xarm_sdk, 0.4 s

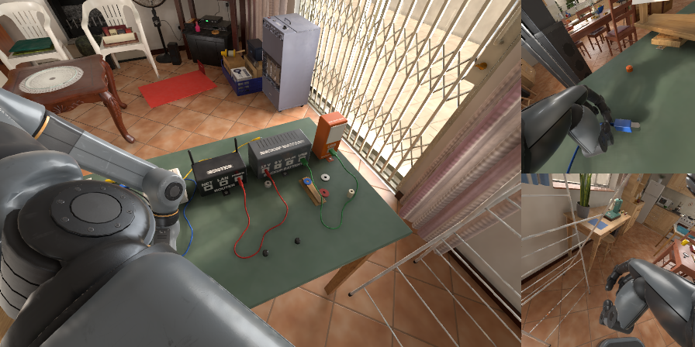R 415 -268 284, 28 -2 -96, -40 -91 -9, 7, tips 17 30 107, 25 63 109, 6 44 75, -13 40 67. L 133 387 7, -10 23 -97, 74 66 8, 0, tips 16 -38 106, 24 -50 108, 6 -44 63, -13 -41 57. Base. Head 35 50. Camera 113 44 614, 53 37 -77, 57 -82 0
right.set_servo_cartesian([414.5, -268.1, 283.9, -174.4, -15.1, -25.0])
right.set_gripper_position(64)
right.move_thumb(17.0, 29.7, 107.2)
right.move_index(25.4, 62.9, 109.3)
right.move_middle(5.6, 43.9, 74.9)
right.move_ring(-13.1, 39.9, 66.5)
left.set_servo_cartesian([133.3, 386.5, 7.1, 175.0, -13.7, 133.0])
left.set_gripper_position(0)
left.move_thumb(15.9, -38.2, 105.9)
left.move_index(24.2, -49.6, 107.6)
left.move_middle(5.6, -44.2, 63.4)
left.move_ring(-13.4, -41.5, 56.7)
base.move(0.0, 0.0, 0.0)
head.move(35.0, 50.1)

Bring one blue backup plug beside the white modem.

right.set_servo_cartesian([414.9, -268.0, 283.6, -174.4, -15.1, -25.0])
right.set_gripper_position(67)
right.move_thumb(17.1, 29.2, 107.5)
right.move_index(25.2, 62.7, 108.9)
right.move_middle(5.6, 44.0, 74.8)
right.move_ring(-13.3, 40.1, 66.3)
left.set_servo_cartesian([138.4, 385.9, 10.5, 162.0, -4.2, 133.7])
left.set_gripper_position(1)
left.move_thumb(18.9, -47.3, 102.4)
left.move_index(23.2, -38.6, 101.3)
left.move_middle(5.6, -45.0, 63.3)
left.move_ring(-13.4, -41.9, 55.7)
